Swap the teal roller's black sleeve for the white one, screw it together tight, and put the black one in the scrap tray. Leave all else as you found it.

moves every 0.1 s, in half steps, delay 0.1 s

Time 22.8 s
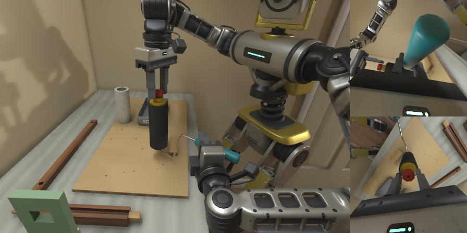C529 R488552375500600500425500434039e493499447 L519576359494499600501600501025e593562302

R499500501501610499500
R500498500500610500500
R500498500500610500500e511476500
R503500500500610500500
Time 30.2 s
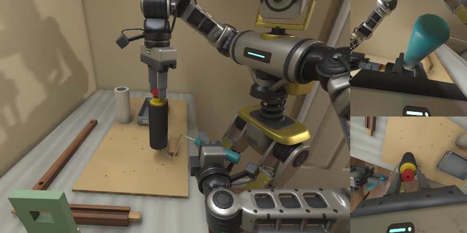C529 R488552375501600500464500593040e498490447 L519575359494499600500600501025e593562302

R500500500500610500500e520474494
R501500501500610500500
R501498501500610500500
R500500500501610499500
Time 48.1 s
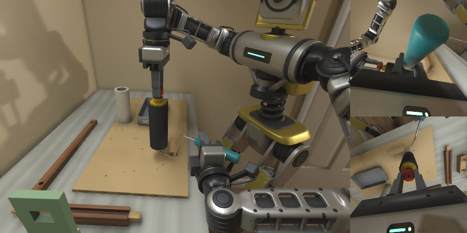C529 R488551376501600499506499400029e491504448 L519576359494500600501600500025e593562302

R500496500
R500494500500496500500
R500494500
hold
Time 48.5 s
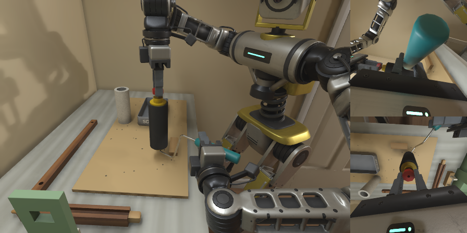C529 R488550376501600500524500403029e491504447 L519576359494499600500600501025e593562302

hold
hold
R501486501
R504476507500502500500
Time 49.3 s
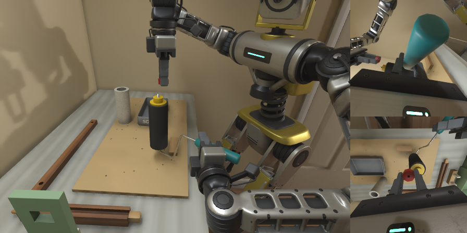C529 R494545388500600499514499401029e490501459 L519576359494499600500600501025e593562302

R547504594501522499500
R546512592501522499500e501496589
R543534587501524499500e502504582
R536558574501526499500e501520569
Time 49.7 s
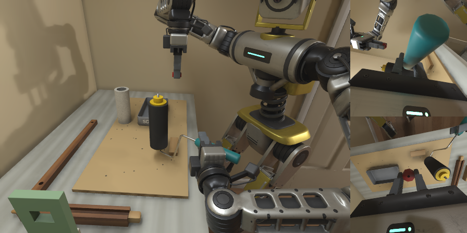C529 R503548408500600499497499400029e489500478 L519575359494499600500600501025e593562302

R525582551501524499500e495532547
R515596530501522499500e491538525
R507604513500520500500
R501604504500518500500
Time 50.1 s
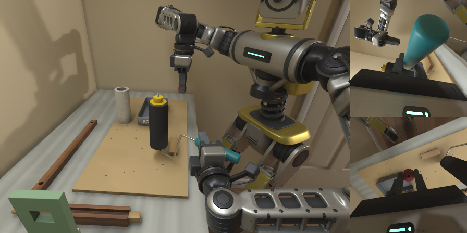C529 R507569415500600500480500402029e488509485 L519576359494499600500600501025e593562302

R500604500500518500500
R501604499500516500500
R501602499500514500500e489548489
R500596500499512501500e493544487
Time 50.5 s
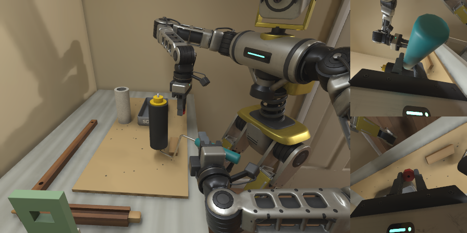C529 R507592415501600500468501405029e485520482 L519576359494499600500600501025e593562302

R500578500
R500556500500504500500
R499538501
R500526500499500499519
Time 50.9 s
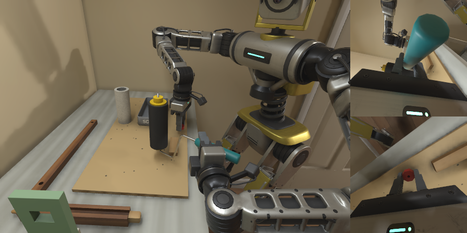C529 R507606415500600500464500407029e484527480 L519576359494499600500600501025e593562302

R500512500
hold
hold
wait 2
R500488500
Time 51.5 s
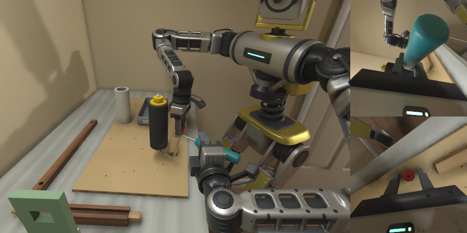C529 R507607415501600500464500407048e484528480 L519576359494499600500600501025e593562302

R500474500
R500450500501504501500
R500428500501508501500
R500414500500512500500
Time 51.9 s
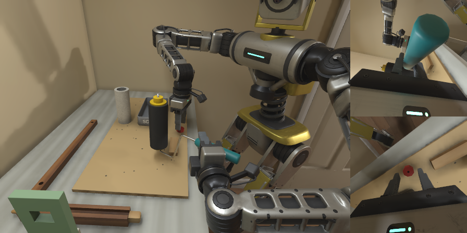C529 R507597415500600500462500408048e485523481 L519576359494499600500600501025e593562302

R500406500500518500500e508446511
R501400501500522500500e511442511
R501400501500524500500e513448513
R500402500501524499500e513452510
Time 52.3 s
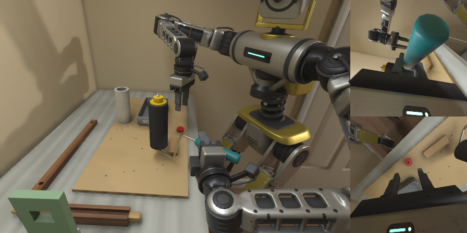C529 R507575415500600499448499415048e487511485 L519576359494499600500600501025e593562302

R500402497501524499500e514452503
R496402490500524500500e516452496
R492406480500526500500e514454486
R480420460500530500500e510458465
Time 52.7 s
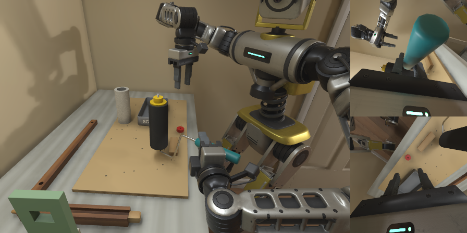C529 R506553413500600499432500426048e490501484 L519576359494499600500600501025e593562302

R469436440501532499500
R462460422501530499500
R460484413500528500500
R455500412499526501500
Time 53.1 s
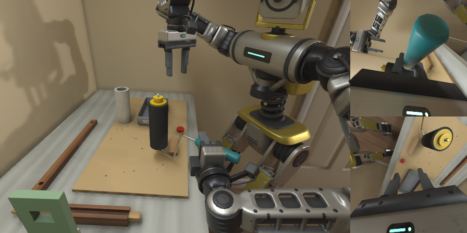C529 R499544397501600500417501444048e491495469 L519576359494499600500600501025e593562302

R455506412499524501500
R460508419501522501500
R464508429500518503500
R474508447499512501500
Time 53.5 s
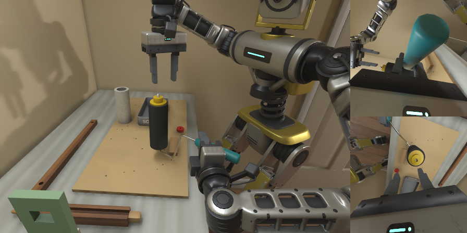C529 R490544380501600500409501459048e493497451 L519576359494499600500600501025e593562302

R483506469499508501500
R492504486499504501500
hold
hold
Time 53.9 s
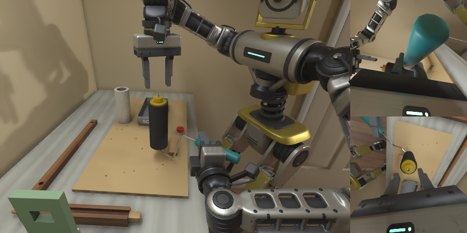C529 R488545375501600500407501462048e494498447 L519576359494499600500600501025e593562302

hold
R500510500
R500522500
R499534501
R500542503
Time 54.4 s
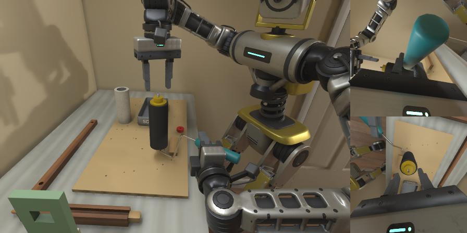C529 R488548375500600500407500462048e493500447 L519576359494499600500600501025e593562302

R501538501
R500526500e499504501
R500514500
hold
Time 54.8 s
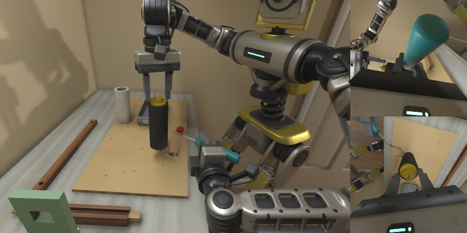C529 R488556375501600500407500462048e492501448 L519576359494499600500600501025e593562302

hold
R500500500500500500460
R500500500500500500460
R500498500500500500470
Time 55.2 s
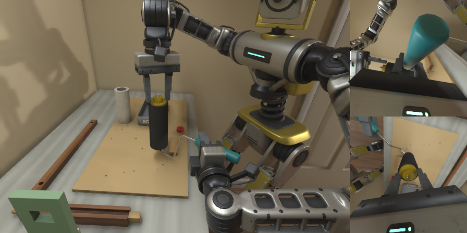C529 R488556375500600500407500462026e492501448 L519576359494499600500600501025e593562302

hold
hold
R501500499
hold
R500500500
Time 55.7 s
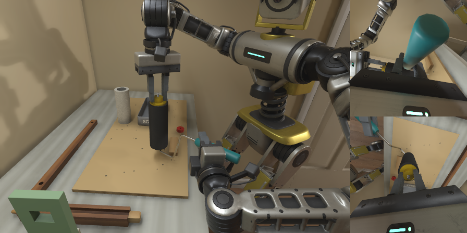C529 R488556375500600500407500462026e492501448 L519576359494499600500600501025e593562302

hold
R500498500
R500488500
R500474500
R500454500
R497442503
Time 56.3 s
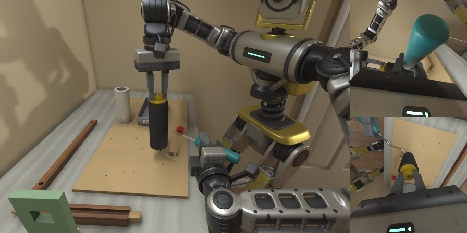C529 R488552375501600500407500462026e493499447 L519576359494499600500600501025e593562302

R482446507500504500500
R460460514500508500500
R433478524500512500500
R412492533500516500500
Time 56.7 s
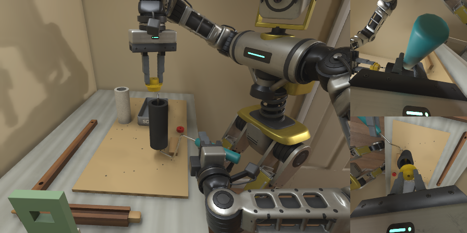C529 R482541377501600500406500466026e494497448 L519576359494499600500600501025e593562302

R404504536500520500500
R406516533501520501500
R418540528501520501500
R433564524500520503500
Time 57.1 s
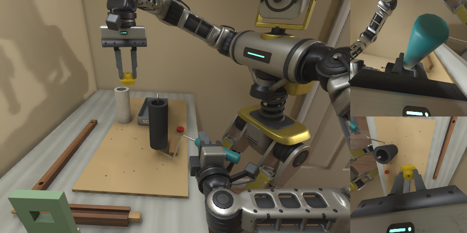C529 R461543385501600500402501480026e492502449 L519576359494499600500600501025e593562302

R457584514500518503500
R480596508500516500500
R496602501500514500500
R499602499499514501500
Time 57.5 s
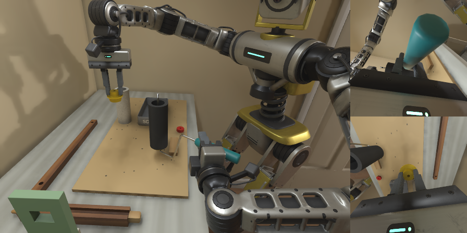C529 R453563388500600500400500493026e488511451 L519576359494499600500600501025e593562302

R500602500499512501500
R500602500500512500500e494540497
R500600500500510500500
R501592499500508500500
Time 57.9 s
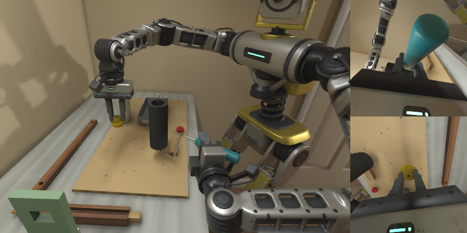C529 R453586388500600500400500503026e486521451 L519576359494499600500600501025e593562302

R500574500
R500554500499502501500
R500536500
R500522500500500500522
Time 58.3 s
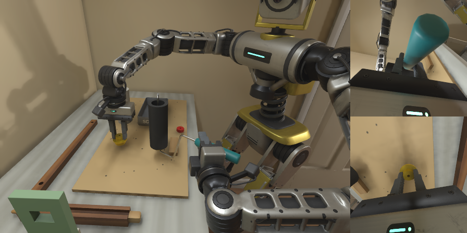C529 R453601388500600499400500506026e486528449 L519576359494499600500600501025e593562302

R500512500
hold
hold
hold
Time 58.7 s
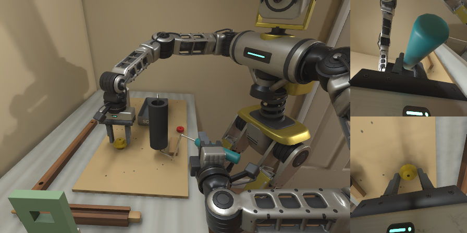C529 R453603388500600500400500506048e487529449 L519576359494499600500600501025e593562302

hold
R500486500
R500472500
R503448500
R507430501494502500540
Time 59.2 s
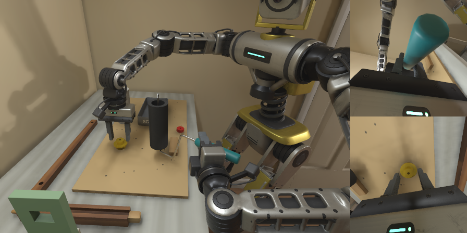C529 R453597388500600499400500506048e486526450 L519576359494499600500600501025e593562302

R521432504482502501540
R537446506472500503528
R544456507467500501500
R544462507465500501500
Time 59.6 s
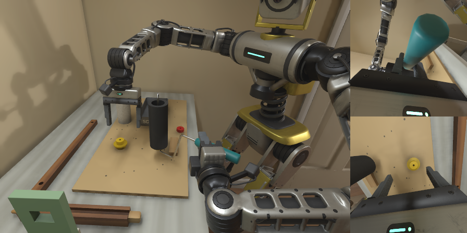C529 R460584389498598481400499507090e484518467 L519576359494499600500600501025e593562302

R544466507465498501500
R545466506465498501500
R547466507465500501500
R545464509465500501500
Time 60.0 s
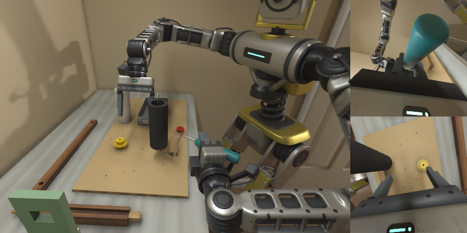C529 R470576390497589455400500506090e486518485 L519576359494499600500600501025e593562302

R545464509465500501500e519506571
R544464507465500501500e522506568
R544464507465500501500
R545464509465498501500
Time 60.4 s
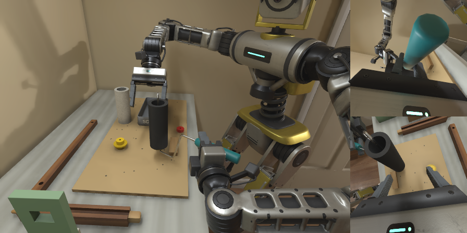C529 R480568392495574433400500507090e491520501 L519576359494499600500600501025e593562302

R541468507465498501500
R537474503465500501500
R528488495465500501500
R518506485466500503500
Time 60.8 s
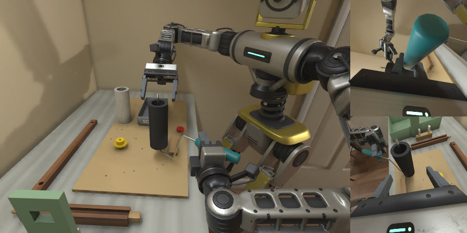C529 R488563393495553415400500506090e496526511 L519576359494499600500600501025e593562302

R507520479469500503500
R503524477470500501500
R502522482479500501500
R500514489487500501500
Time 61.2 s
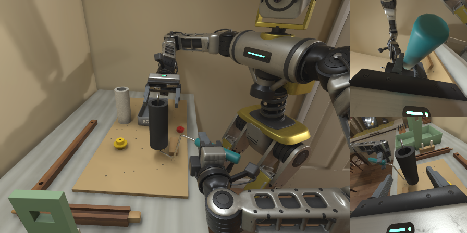C529 R489567388494534406400500506090e496536511 L519576359494499600500600501025e593562302

R499506496
hold
R500500500500500500500
hold
R499500499
R499504490
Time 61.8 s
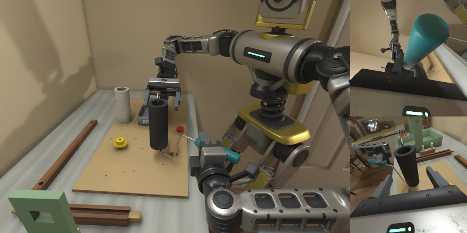C529 R489568388494531405400500506090e497539511 L519576359494499600500600501025e593562302

R499508479
R497514460
R498520446
R498522443
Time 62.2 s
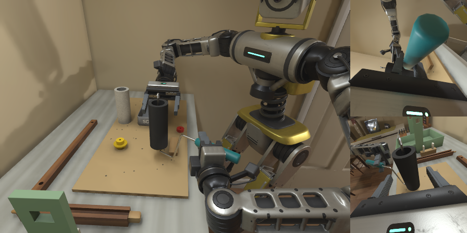C529 R488571379494532405400500506090e494545503 L519576359494499600500600501025e593562302

R498518449
R496512462e488514462
R497508475
R499504487
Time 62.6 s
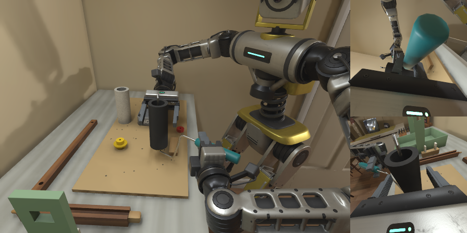C529 R488574370494532405400500506090e491549494 L519576359494499600500600501025e593562302

hold
hold
R501500501500500500461
hold
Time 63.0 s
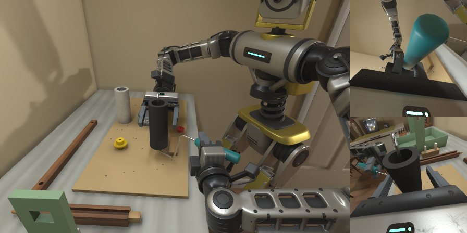C529 R488574370494532405400500506076e491550494 L519576359494499600500600501025e593562302

hold
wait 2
R500498500500500500493
R500498500500500500504
hold
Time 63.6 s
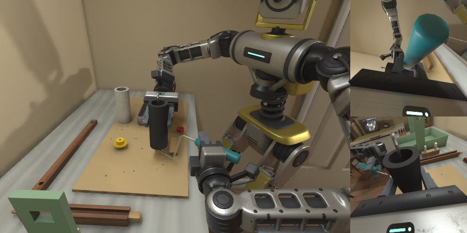C529 R488574370494532405400500506058e491550494 L519576359494499600500600501025e593562302

R500500500
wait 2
R500486500
R500470500
R500448500
R500428500
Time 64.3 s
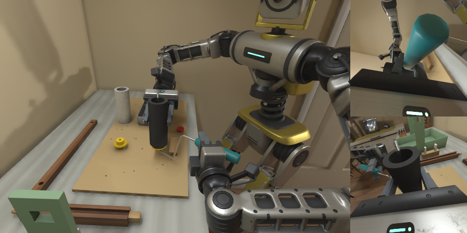C529 R488570370494532405400501506058e490546494 L519576359494499600500600501025e593562302

R500408500
R500396500e489426503
R500392500e492424500
R500392500e496428499 Le500502500
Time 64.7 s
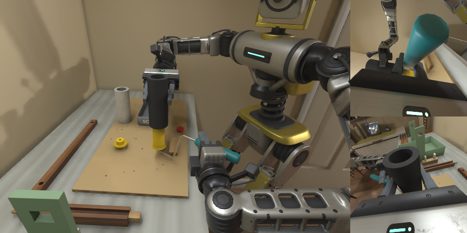C529 R487549370494532405400500506058e488532494 L519575359494499600500600501025e593562303

R500392500e500432497 L500500500500500500500
R499400507503500500500
R494432534516500499500
R490470564528500497500
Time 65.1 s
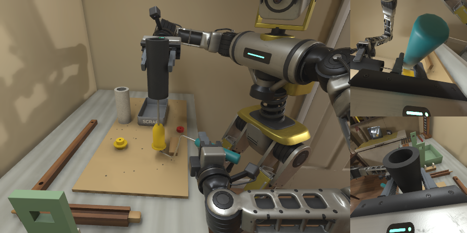C529 R487527372494534406400500506058e489518495 L519576359494499600500600501025e593562302

R491494579534500497500
R490502583537500497500
R488506582537498497500
R488506582537498497500
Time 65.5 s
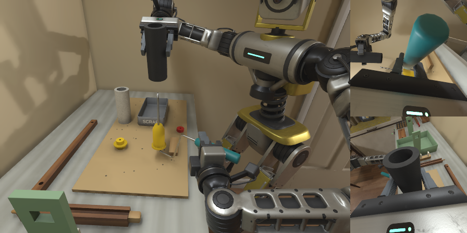C529 R485525389495557418400500506058e493514504 L519576359494499600500600501025e593562302

R490506583538500499500
R489506586540502497500e515478518
R488506588540502497500e514478514
R487504586540500497500e513478510
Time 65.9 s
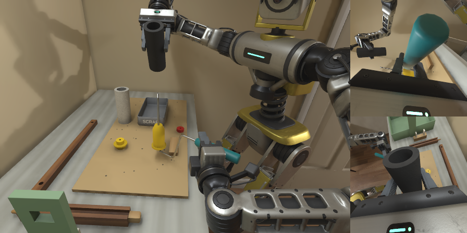C529 R483526407496578437400500506058e497510508 L519575359494499600500600501025e593562302

R487504586540500497500
R488506585538500499500
R488514582538500499500
R487526578540502497500
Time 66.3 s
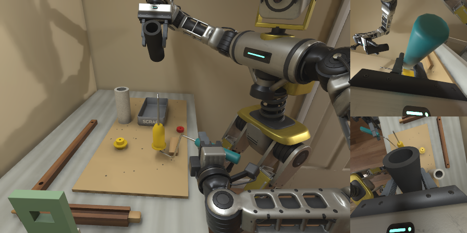C529 R480527426498592462400500505058e499507510 L519576359494499600500600501025e593562302

R488550568540502497500
R491572557538500499500
R494592542534500497500
R497602528530502499500e492520497
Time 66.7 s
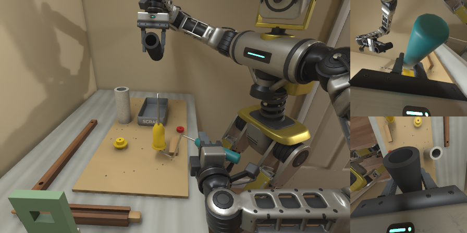C529 R478539440499599489400500505058e498510511 L519576359494499600500600501025e593562302

R498606521527500499500e489522491
R498606518527500499500e486520486
R498606518527500499500
R498604518527500499500
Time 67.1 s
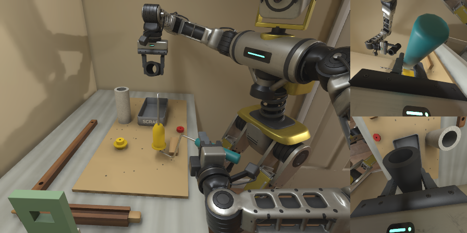C529 R478563445501599511400500505058e495515508 L519576359494499600500600501025e593562302

R500598517524500499500
R498586516521500499500
R500562511516500499500
R500536506510500501500
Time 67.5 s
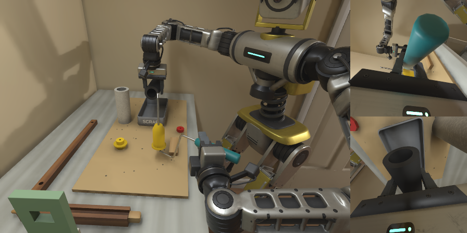C529 R478583449502596528400501505058e491521503 L519576359494499600500600501025e593562302

R500516503504500501500
hold
hold
hold
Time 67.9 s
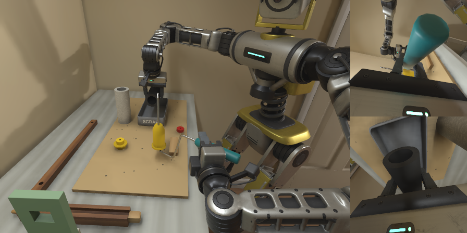C529 R478587449501595531400500505058e491522502 L519576359494499600500600501025e593562302

hold
R500510500
R500524500
R500548500
R500564500500498500500
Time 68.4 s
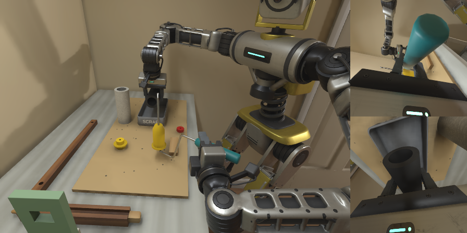C529 R477590449501595531400500505058e491525501 L519576359494499600500600501025e593562302

R501560499
R501548499
R500534500e496508490
R499524501500500500513
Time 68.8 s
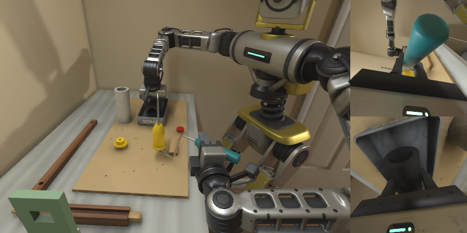C529 R478603449501595531400500505058e490529499 L519576359494499600500600501025e593562302

R499512499
hold
hold
hold
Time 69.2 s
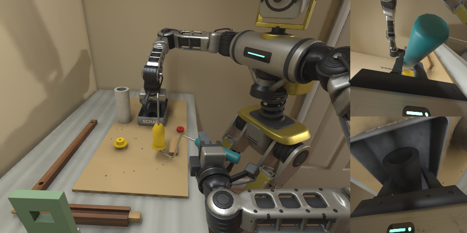C529 R478605449501595531400500504071e489529499 L519576359494499600500600501025e593562302

hold
R500486500
R500468500
R500442500
R497420500500498500520
